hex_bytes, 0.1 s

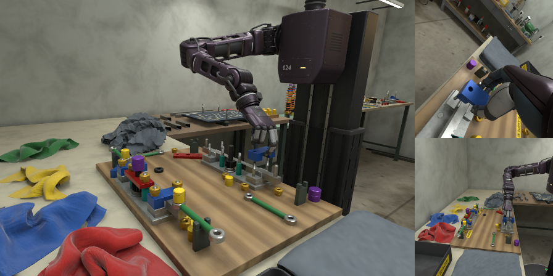R 151 199 663, -1 100 0, 58 1 -81, 29, tips 13 18 104, 20 60 105, 5 60 105, -8 36 47, -18 35 43. Base. Camera 319, 1 25 97, 100 -3 0

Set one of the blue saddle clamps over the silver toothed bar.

8077FD8118007F37F0D38800800800800800800800800800800800800800800800800800800
